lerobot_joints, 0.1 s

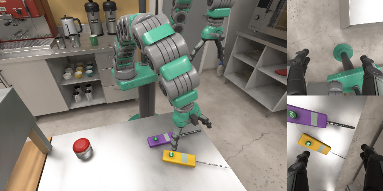R joints 8 17 1 8 16 30 -100, 784 -238 104, 13 28 -95, -3 96 28, 126, tips 0 -75 146, 12 74 147, -12 74 147. L joints -22 6 2 17 -3 31 89, 531 50 231, 0 0 -100, -37 -93 0, 126, tips 0 75 145, 12 -74 147, -12 -74 147. Camera 996 -522 538, -70 34 -62, 45 89 -2
{"right_j1.pos": 8.5, "right_j2.pos": 17.4, "right_j3.pos": 0.9, "right_j4.pos": 8.2, "right_j5.pos": 16.2, "right_j6.pos": 30.0, "right_j7.pos": -100.2, "right_grip.pos": 100, "right_thumb_x.pos": 0.0, "right_thumb_y.pos": -74.9, "right_thumb_z.pos": 145.6, "right_index_x.pos": 11.5, "right_index_y.pos": 73.7, "right_index_z.pos": 146.7, "right_middle_x.pos": -11.5, "right_middle_y.pos": 73.7, "right_middle_z.pos": 146.7, "left_j1.pos": -21.5, "left_j2.pos": 5.6, "left_j3.pos": 1.8, "left_j4.pos": 17.2, "left_j5.pos": -3.5, "left_j6.pos": 31.5, "left_j7.pos": 88.5, "left_grip.pos": 100, "left_thumb_x.pos": 0.0, "left_thumb_y.pos": 75.2, "left_thumb_z.pos": 145.4, "left_index_x.pos": 11.5, "left_index_y.pos": -74.1, "left_index_z.pos": 146.5, "left_middle_x.pos": -11.5, "left_middle_y.pos": -74.1, "left_middle_z.pos": 146.5}

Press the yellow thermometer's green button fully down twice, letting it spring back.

{"right_j1.pos": 8.5, "right_j2.pos": 17.4, "right_j3.pos": 0.9, "right_j4.pos": 8.3, "right_j5.pos": 16.2, "right_j6.pos": 29.9, "right_j7.pos": -100.2, "right_grip.pos": 100, "right_thumb_x.pos": 0.0, "right_thumb_y.pos": -74.9, "right_thumb_z.pos": 145.6, "right_index_x.pos": 11.5, "right_index_y.pos": 73.6, "right_index_z.pos": 146.8, "right_middle_x.pos": -11.5, "right_middle_y.pos": 73.6, "right_middle_z.pos": 146.8, "left_j1.pos": -21.5, "left_j2.pos": 5.6, "left_j3.pos": 1.8, "left_j4.pos": 17.2, "left_j5.pos": -3.5, "left_j6.pos": 31.5, "left_j7.pos": 88.5, "left_grip.pos": 100, "left_thumb_x.pos": 0.0, "left_thumb_y.pos": 75.2, "left_thumb_z.pos": 145.4, "left_index_x.pos": 11.5, "left_index_y.pos": -74.1, "left_index_z.pos": 146.5, "left_middle_x.pos": -11.5, "left_middle_y.pos": -74.1, "left_middle_z.pos": 146.5}
